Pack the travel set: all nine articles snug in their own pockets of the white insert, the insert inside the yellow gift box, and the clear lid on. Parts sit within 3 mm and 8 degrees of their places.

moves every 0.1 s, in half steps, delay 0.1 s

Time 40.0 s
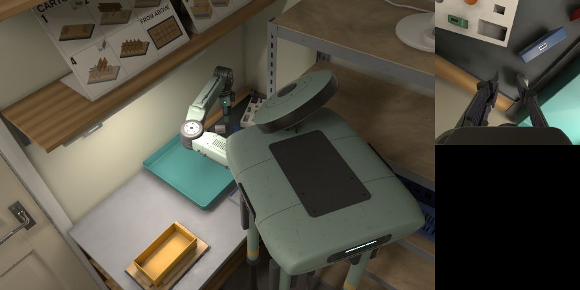C545 R480800599500600501493501400036e449748514

R467504467498492499500
R481504480
R489504490
hold
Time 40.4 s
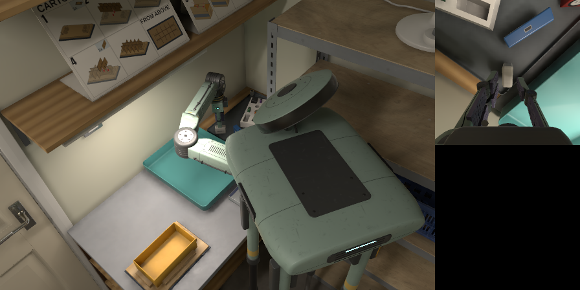C545 R473800591500600501499501400036e444748505

R498502499
hold
hold
hold
R505512504
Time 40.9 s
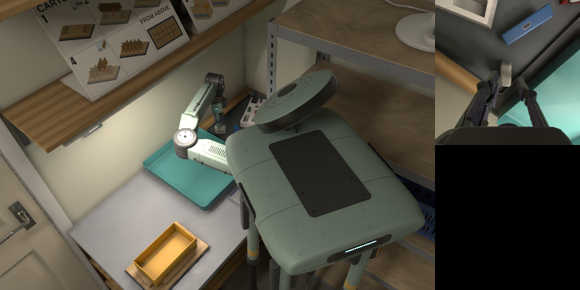C545 R472801590500600501499501400036e444749504

R508524506500502500500
R506532505
R502530501e499510502
R500518500
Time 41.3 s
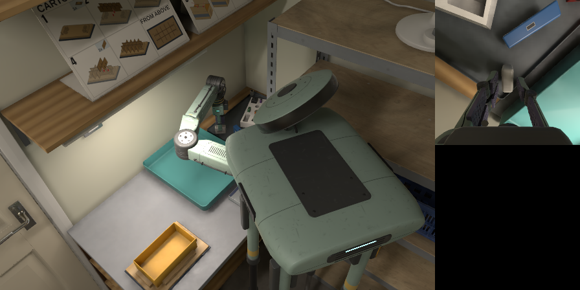C545 R473806591500600500498500400036e444751506

hold
hold
R500500500500500500482
hold
R500502500
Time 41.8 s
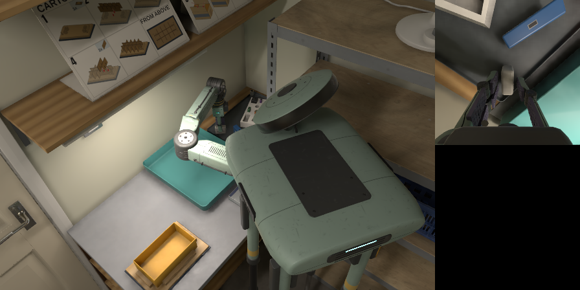C545 R473807591500600501498501400036e444752505

hold
hold
hold
hold
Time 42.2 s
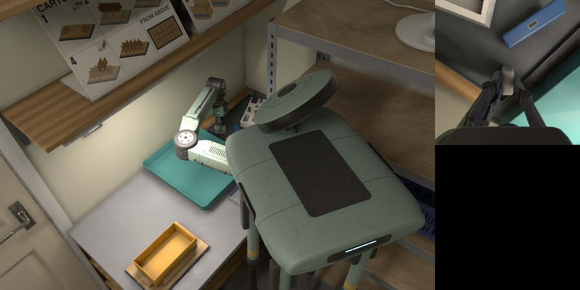C545 R473807591500600501498501400023e444752506

hold
R500482500
R500460500
R500442500
R502438501500498500500e507466503
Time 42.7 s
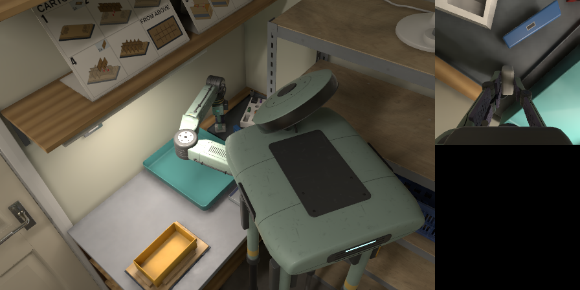C545 R473804591500600501498501400023e444750505

R511452505500488500500e511464510
R522472510500476500500e512478517
R536484517500462500500e516486527
R547490522500450500500e520486534
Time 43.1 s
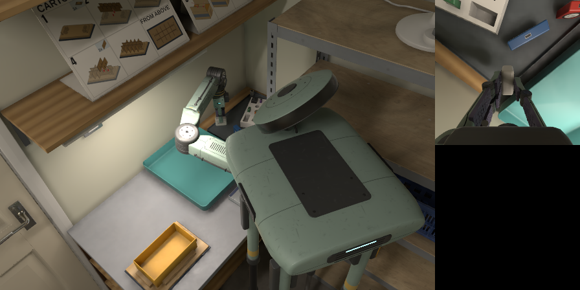C545 R475794592500600501507501400023e446744507

R555494524500442500500e524482538
R557496525500440500500e525482536
R556498526500442500500
R556498526501440498500
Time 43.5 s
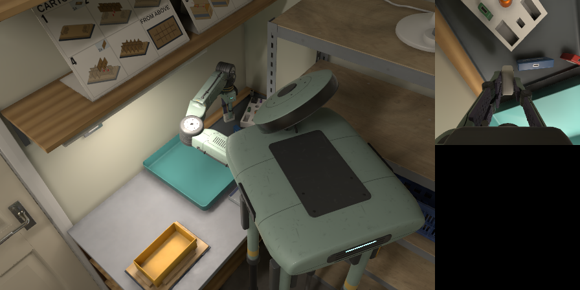C545 R486792597500600500545500411023e451741515

R555500524501440498500
R555502524500442500500e529486533
R551504524500446500500e529484532
R543502520502452501500
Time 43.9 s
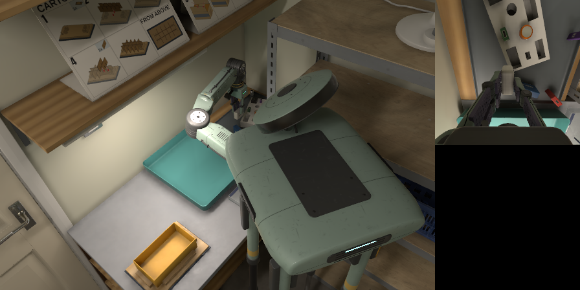C545 R498792603500600500579500439023e457739523

R533502515500464500500
R524502511501476498500
R511504505501486498500
R505504503
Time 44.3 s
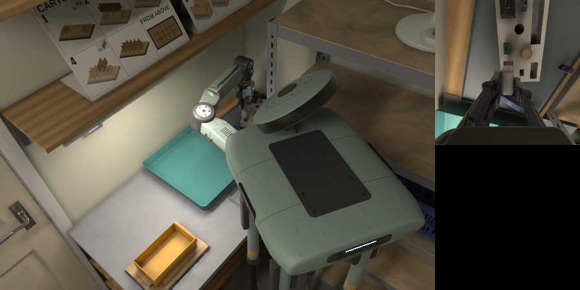C545 R506793606500600500593500463023e461737528

R502502501
R500502500
hold
hold
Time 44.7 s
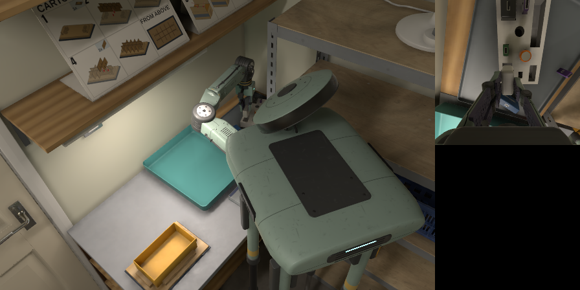C545 R506793607500600500594500465023e462738528

hold
R501510498
R501522498
R501526498
R500522500
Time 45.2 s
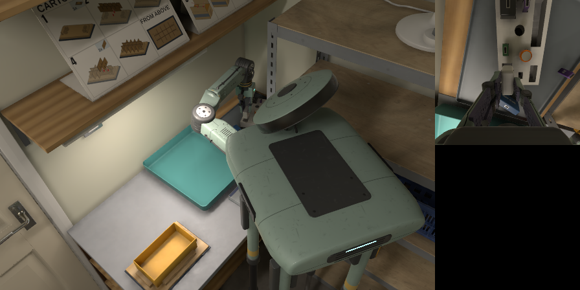C545 R506796606500600500594500465023e461739528

R500520500e500500500
R500518500
R500520500
R500526500
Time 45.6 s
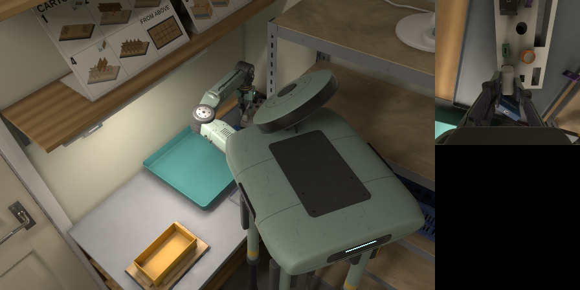C545 R506800606500600500594500465023e461740528

R500528500
R500524500
R501514498
hold
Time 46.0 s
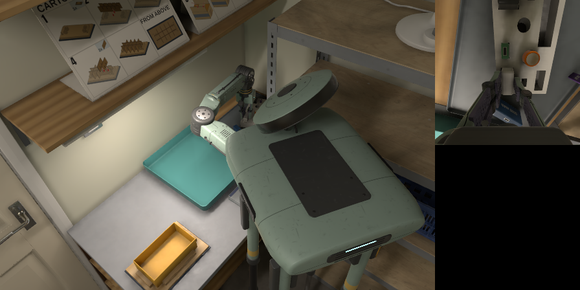C545 R506806606500600500594500465023e460743528

hold
R500502500500500500510
R500502500500500500506
R500502500
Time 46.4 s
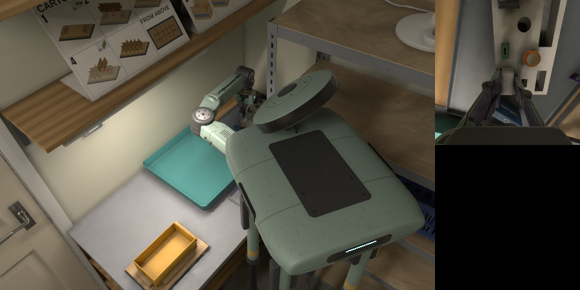C545 R506806606500600501594500465025e460743528

hold
R500496500
R500480500
R499462497
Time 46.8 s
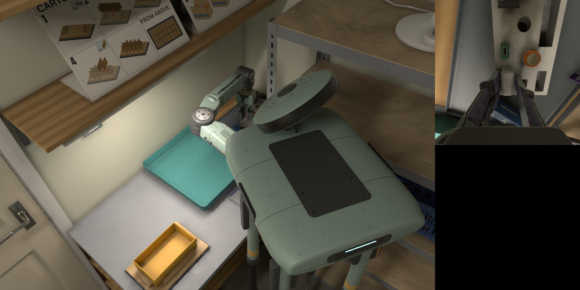C545 R506806606500600501594500465029e460743528

R495464482500496500500
R489480462500490500500e482480472
R487490434500484500500e467478449
R487492414500480500500e460480435
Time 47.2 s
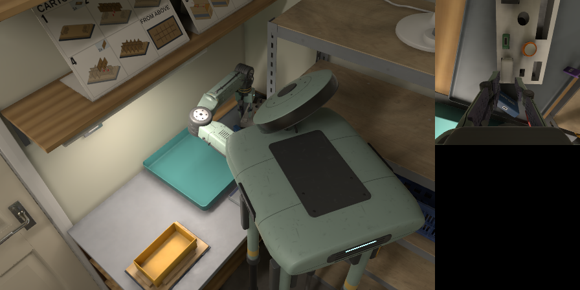C545 R505800601500600501595500470029e458740525

R492496404498478499500e461480428
R499500398498476499500
R510500399498476499500
R516502399498476499500e477484436
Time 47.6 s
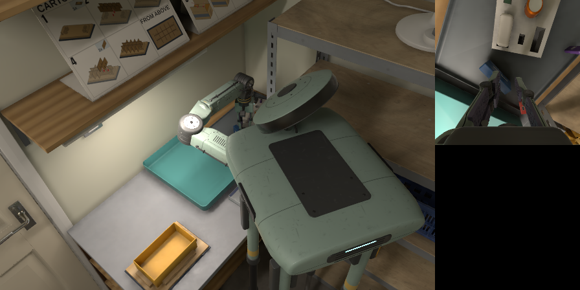C545 R504799580500600501599500486029e450735510

R523504409498478499500e484482446
R526506422498480499500e490484460
R525504443498484499500
R518504462498490499500
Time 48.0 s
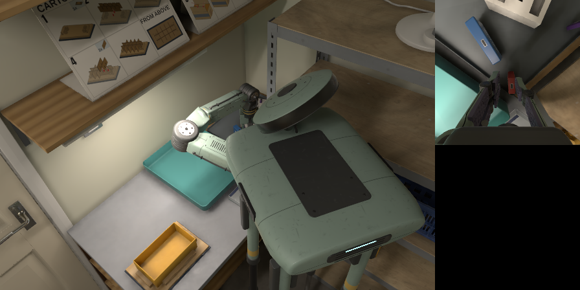C545 R509800562500600501600500501029e446732498

R511504481
R506504492498498499500
R502504496
hold
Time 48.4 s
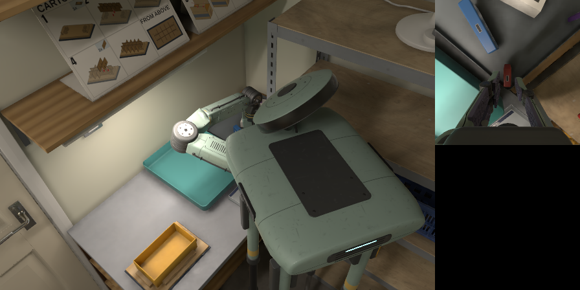C545 R511801558500600501600500505029e446731496

R500502500
hold
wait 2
R500510500
R500522500
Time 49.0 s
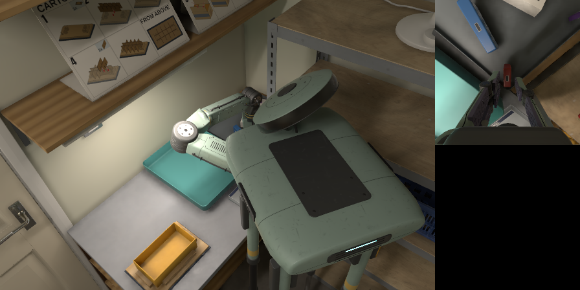C545 R511801558500600500600500505029e446732496

R500528500
R500528500500500500482
R500520500
hold
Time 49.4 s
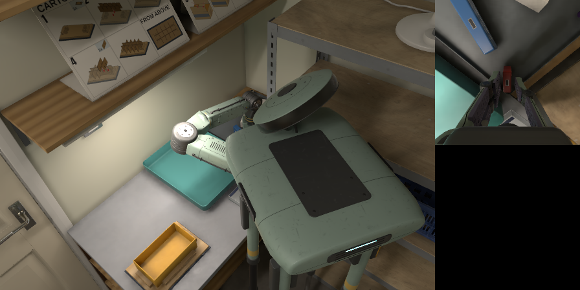C545 R511807558500600500600500505026e445734497

R500502500
hold
hold
R500482500e504486495
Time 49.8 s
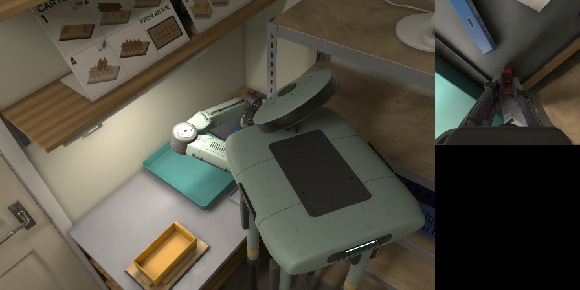C545 R511807558500600500600500505016e445735498

R500460500e504482491
R500440500e498502495
R498436504e496510500
R487454514500504500500
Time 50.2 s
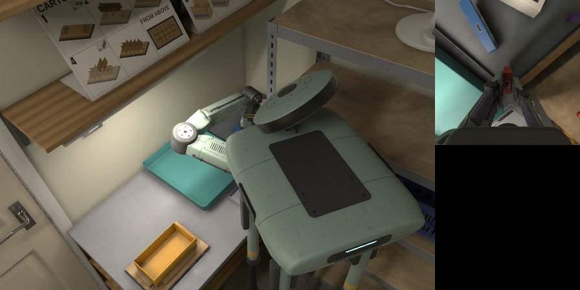C545 R511798558500600501600500505016e445733496

R475472530500510500500
R467486555500516500500
R469490580499520502500
R491494593499522502500e524506567
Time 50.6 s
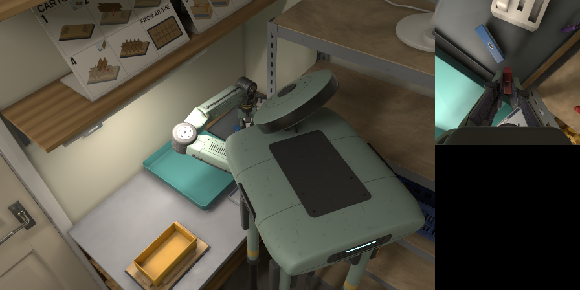C545 R505792567500600500600500496016e445735498

R517496596502524501500e537502581
R541500592502524501500e544502585
R556502588502524501500e550506586
R560502575502522501500e552506577
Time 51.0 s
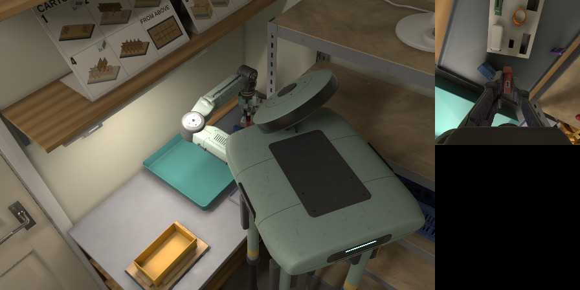C545 R510792587500600499598499479016e452737514

R558502560502520501500e549506565
R547504542504514500500e538504547
R532504526503508499500
R517504515502506501500
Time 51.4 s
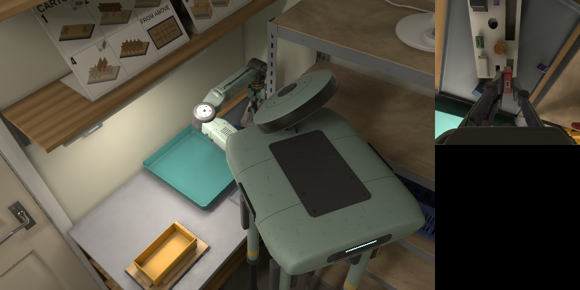C545 R521792598500600500594500467016e462738529

R508504506
hold
R500502500
hold
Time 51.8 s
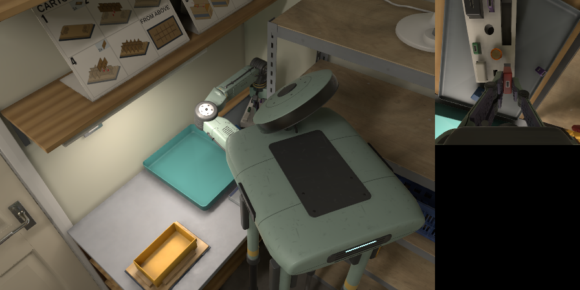C545 R522793600499600500594501465016e464738531

hold
hold
R500512500
R500522500501498498500
R500526500
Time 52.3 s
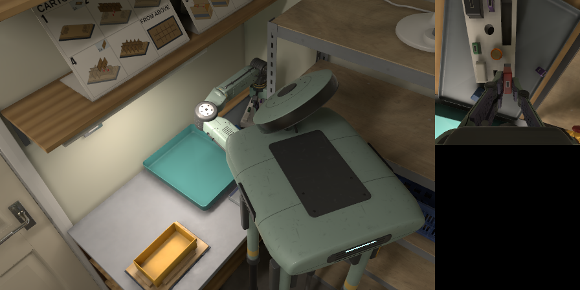C545 R522794600499600500594501465016e464739531

R498522499
R500518500
R500518500
R500522500
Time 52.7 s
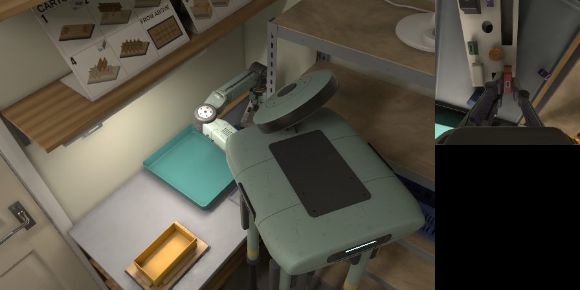C545 R522799600500600501594500466016e463742531

R500526500
R500526500e501506503
R500524500
R500514500
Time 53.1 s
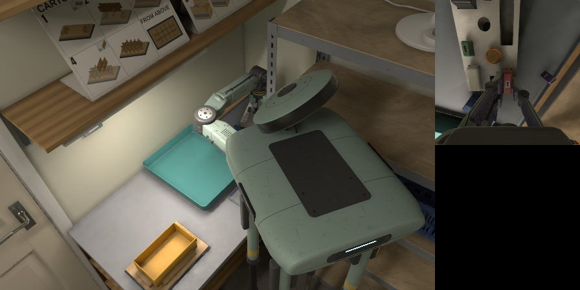C545 R522804600500600501594500466016e463744531

hold
hold
R500502500500500500510
R500502500500500500506
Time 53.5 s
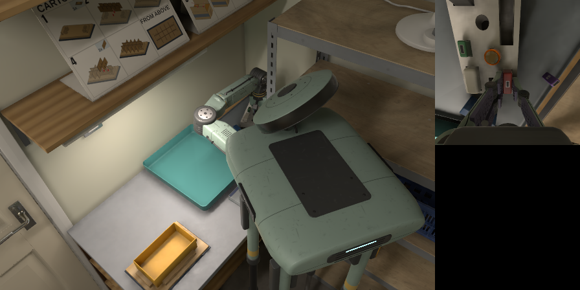C545 R522806600500600501594500466016e463745531

hold
hold
R500488500
R500468500
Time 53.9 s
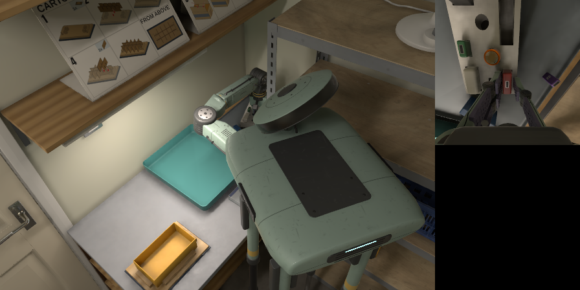C545 R522806600500600501594500466022e463745531

R488464497500502500500
R469474490499506502500
R446486483500512500500e471492464
R421492476500518500500e459496450
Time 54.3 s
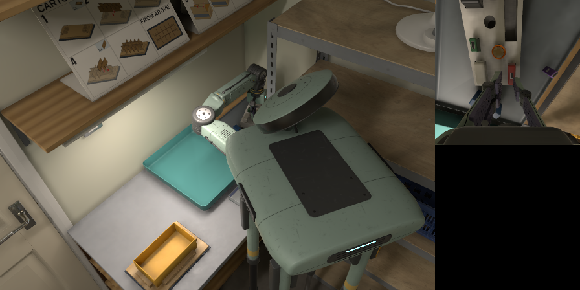C545 R518800598500600501593501463022e461743529

R404496468500524500500e450506437
R399496466498524499500e452508433
R423498462498524499500e462504440
R466500460499524502500
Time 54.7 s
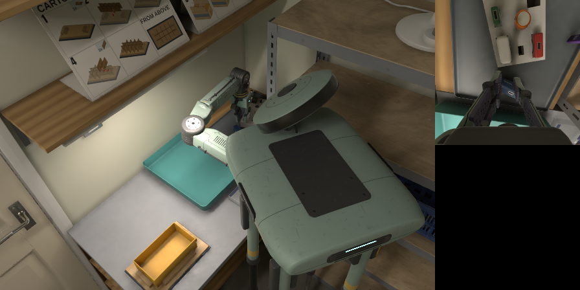C545 R498799592500600500586500448022e452743516

R523500471499524502500
R571500489499524502500
R603502502500524500500e534498556
R611504508500526500500e543494564
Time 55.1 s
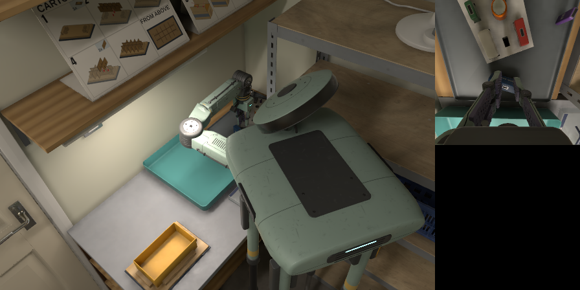C545 R505799587500600501575501434022e450744514

R610504510500526500500e550494568
R608502511500524500500e553500567
R602502513500522500500e554502563
R594504511501520498500e555502557
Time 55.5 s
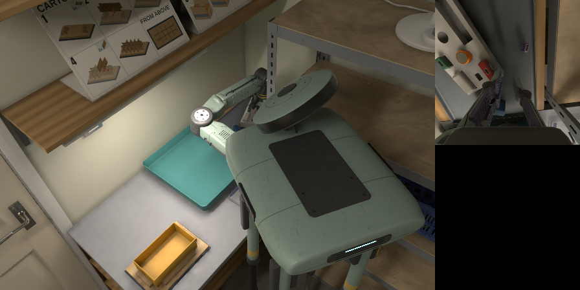C545 R529799589499600500561501421022e460743528

R575504509501516498500e546502544
R555504506500512500500e534502531
R531502506500508500500e520502518
R514502502e511504510
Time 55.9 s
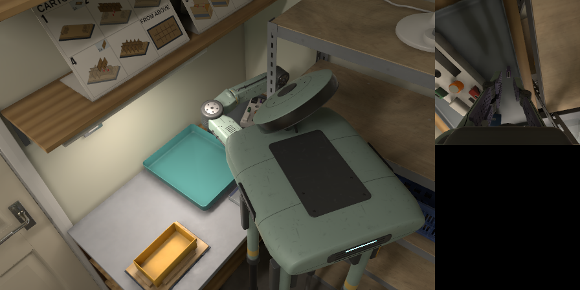C545 R543800591499600500553501415022e470743538

R506502501e502500501
hold
hold
hold
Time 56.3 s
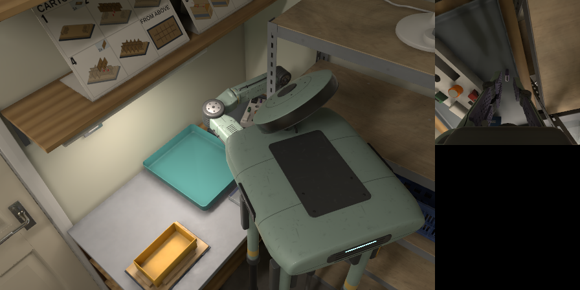C545 R545800591500600500552501414022e471743539

R500514500
R501526503
R502534501
R500530500
R500520500
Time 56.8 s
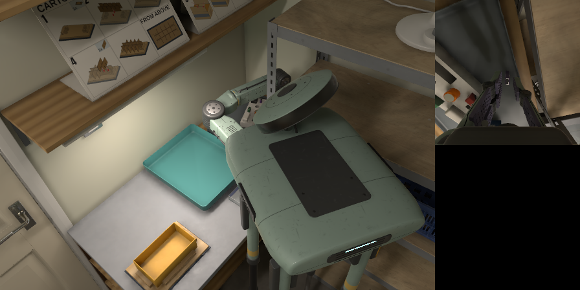C545 R545805591500600500552500414022e471745539

hold
hold
R500500500500500500485
hold
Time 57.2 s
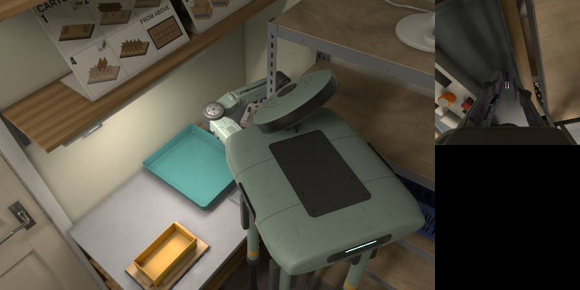C545 R545807591500600500552501414022e471747540

hold
hold
hold
hold
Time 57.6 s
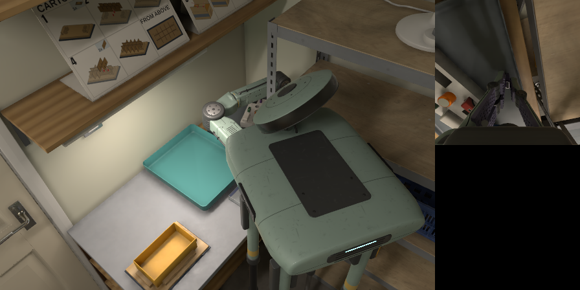C545 R545808591500600500552500414010e471747540

R500500500500500500497
hold
hold
hold
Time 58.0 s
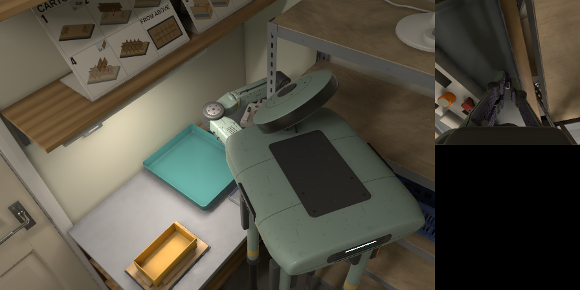C545 R545808591500600500552500414009e471747540

hold
R500482500
R500460500
R500442500e503468495
R496438498e502464492
R479452497500496500500
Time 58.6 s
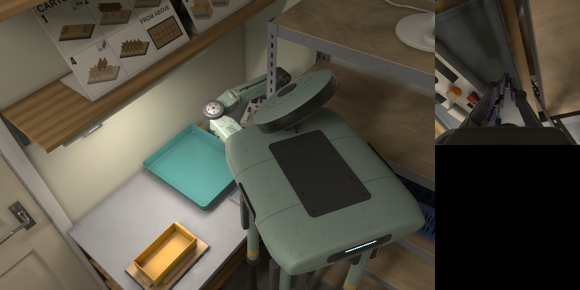C545 R545800591500600501552501414009e471743539

R460474496500490500500
R433488493498484499500
R409492491498480499500e446496446
R396494491500476500500e443494438
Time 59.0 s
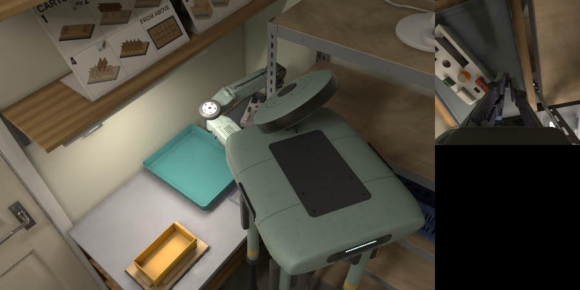C545 R537793590500600500557500418009e467740534

R396494491500476500500e449496439
R393496492500476500500
R395498493500476500500
R394500494499476502500e463502443
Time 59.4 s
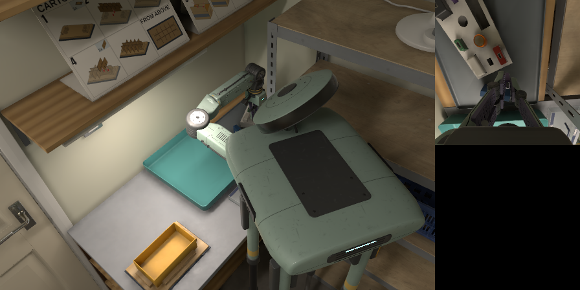C545 R514792588500600501571500429009e455740520

R400500501499476502500e473500454
R427502519499476502500e491498482
R461504537499476502500
R521504545500476500500
